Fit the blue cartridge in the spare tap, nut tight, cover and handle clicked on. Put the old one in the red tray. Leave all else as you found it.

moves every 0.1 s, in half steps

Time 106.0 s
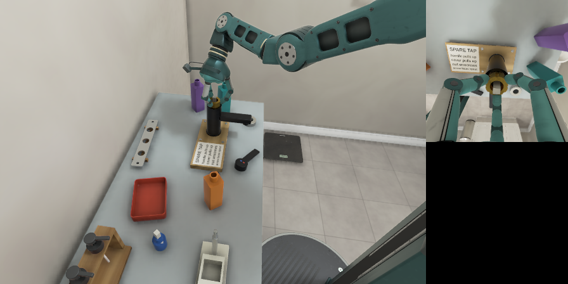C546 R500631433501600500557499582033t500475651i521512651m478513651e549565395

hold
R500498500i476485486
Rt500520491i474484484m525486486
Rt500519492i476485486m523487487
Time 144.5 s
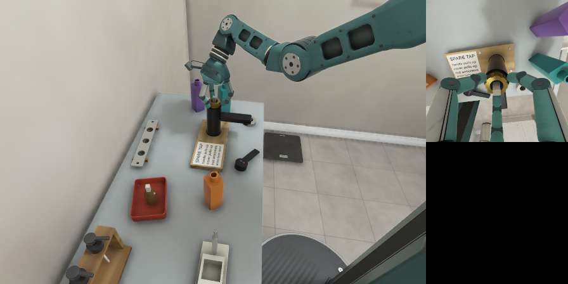C546 R500632433500600500566500575043t500469652i526515653m474515652e552570392

R498498498500432502500t500504500i496498500m504498500
R500500498500480500500t500502500i499499500m501500500
R500500500500542500500t500506498i491495497m509495497
R502500500500588500500t500513495i482490492m518490492
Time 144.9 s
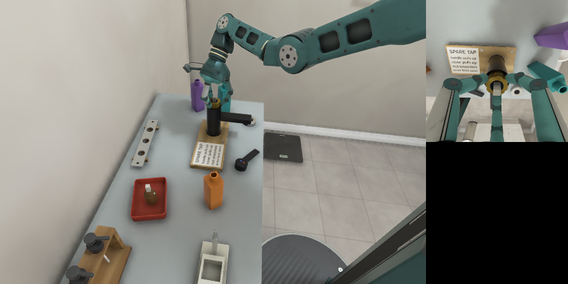C546 R500632433500600500567500575037t500473652i523513652m477513652e550566394

R502500500500610500500t500517492i477487487m524486487
R500500500500614500500t500516493i479488488m521488488
R500500500500614502500t500515494i481489490m520489490
R500498498500614502500t500511496i486492493m515491493
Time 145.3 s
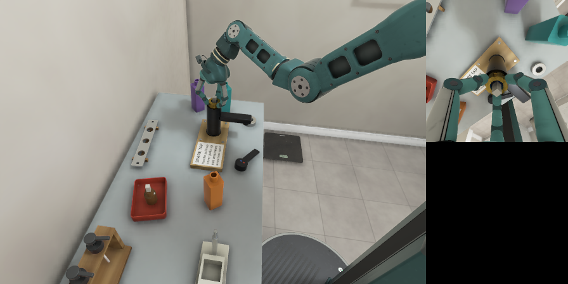C546 R500632433500600500600500502035t500474651i522513652m478513652e558579383

R500498498500612500500t500504499i495497498m505497498
R500498500500606500500t500499500i501500500m499500500
R500498500502568502500t500499500
R500500498502520500500t500498500i501501500m499501500
